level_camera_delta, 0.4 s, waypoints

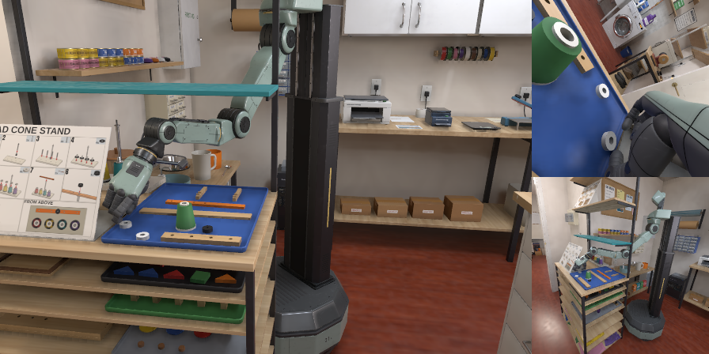R -387 438 996, -42 91 4, -10 0 -100, 25, tips 22 26 129, 22 87 131, 8 53 90, -13 48 80. Base. Camera 1327, 0 31 95, 100 0 0

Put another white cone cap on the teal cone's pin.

R499526500500500500499t500500500i500500500m500500500r500501499 B500500500
